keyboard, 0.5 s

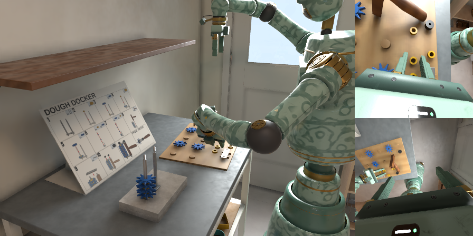R 188 191 1360, 0 100 0, 36 0 93, 110. L 161 524 1066, 33 77 55, 86 -1 -51, 32. Base. Camera 552, 0 36 93, 100 1 0

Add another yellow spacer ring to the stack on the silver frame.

L> a1 f3 x20
